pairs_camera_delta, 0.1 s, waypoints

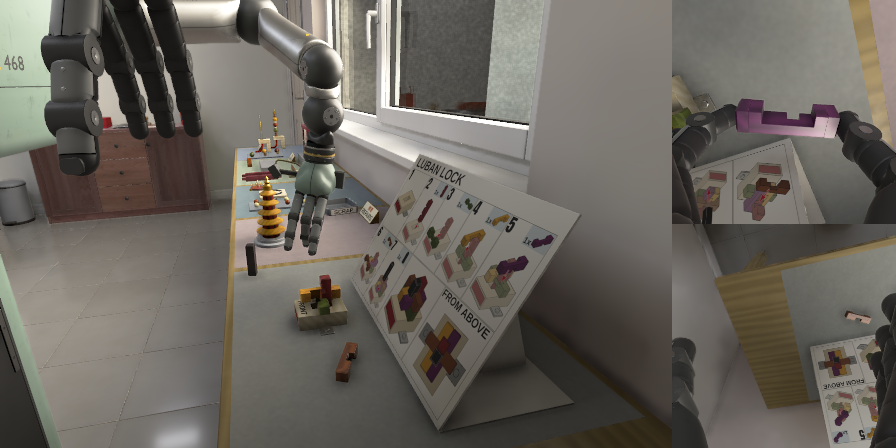R -142 -66 285, 3 94 33, -8 -33 94, 126, tips 0 -75 145, 23 74 147, 0 74 147, -23 74 147. L -49 16 829, -11 94 33, 21 -31 93, 67, tips 0 46 145, 23 -82 143, 0 -39 146, -23 -79 145. Base. Camera 396, -3 -94 -33

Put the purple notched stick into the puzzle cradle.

R: position x=+0 y=+0 z=+0 rotation rx=-0.5 ry=+0.0 rz=+0.3 | L: position x=+14 y=+16 z=-67 rotation rx=-4.2 ry=+28.1 rz=+12.2 grip=-15 thumb thumb_x=+0 thumb_y=-7 thumb_z=+0 index index_x=+0 index_y=+4 index_z=+2 middle middle_x=+0 middle_y=+10 middle_z=-1 ring ring_x=+0 ring_y=+1 ring_z=+0 | base forward=+0 left=+0 turn_left=+0.0
